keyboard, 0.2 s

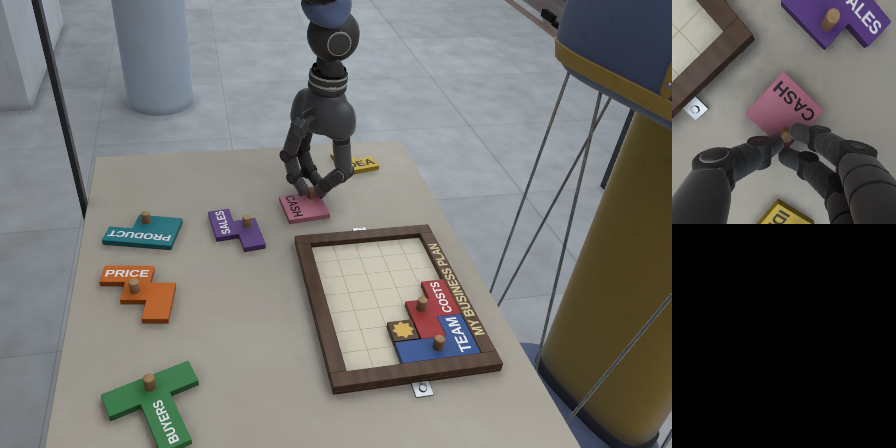R 1 584 874, -6 100 0, -84 -5 54, 0, tips 0 -12 176, 15 15 179, -15 5 175. Camera 620, 4 61 79, 100 -6 0

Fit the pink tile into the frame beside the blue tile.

> r7 e1
